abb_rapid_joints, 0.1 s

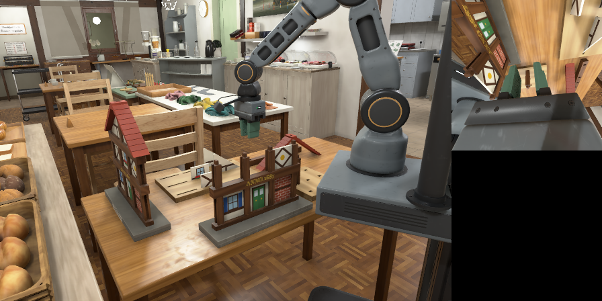R joints -7 12 121 0 47 -53, 426 47 237, -1 0 -100, 87 -50 -1, 26. Torso joints 515. Base. Camera 25 930 521, 46 -82 -33, -88 -47 -4
MoveAbsJ [-7.1,11.8,121.2,0.3,47.2,-53.1], vmax, fine, tool0;
g_MoveTo 26.3;
Set_torso [515.3];
Set_base [0.0,0.0,0.0];

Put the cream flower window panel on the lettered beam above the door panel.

MoveAbsJ [-4.7,22.8,111.2,0.2,45.8,-55.7], vmax, fine, tool0;
